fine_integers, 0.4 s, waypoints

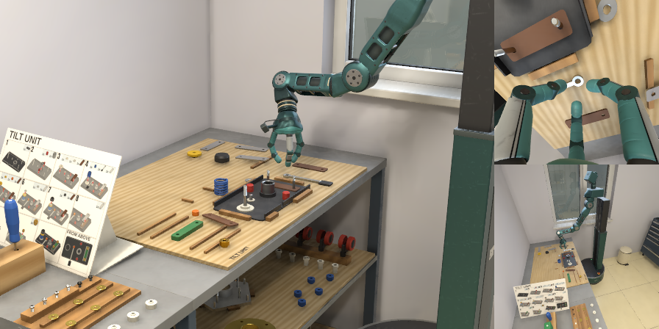R 475 45 853, 0 0 -100, 60 -80 0, 35, tips 0 -26 152, 22 13 152, -22 13 152. Base. Camera -613 2077 1629, 49 -81 -33, -85 -52 0
47486,4484,85313,-29750,-10016,-74,3462,0,-2587,15241,2223,1283,15234,-2190,1265,15244,0,0,0

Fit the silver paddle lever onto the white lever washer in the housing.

47646,4021,80802,-29817,-9808,42,3497,0,-2542,15286,2259,1289,15245,-2225,1269,15254,2,0,-3
